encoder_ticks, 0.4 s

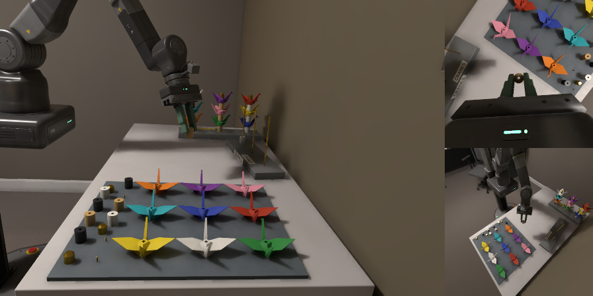R joints 7 46 102 -53 21 -90, 584 -163 157, 28 -31 -91, -75 -67 0, 20. Torso joints 529. Base. Camera 598 -1026 381, 9 95 -31, 99 -7 7
2122,2571,3208,1449,2283,1021,20,529,0,0,2048

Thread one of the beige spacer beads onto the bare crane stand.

2033,2574,3069,1695,2342,659,0,529,0,0,2048
